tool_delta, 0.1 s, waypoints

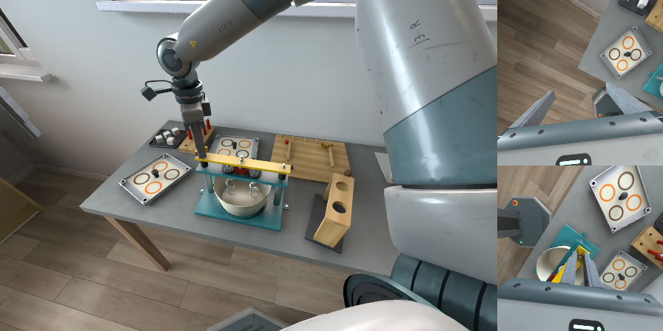R -142 357 429, 0 100 0, -27 0 96, 16. L -592 255 351, 0 100 0, 93 0 38, 128. Base. Head -22 44. Camera 566, 0 70 72, 100 0 0

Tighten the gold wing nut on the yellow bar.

R500501500500500499492 L500501500500500500500 B500500501 E501500
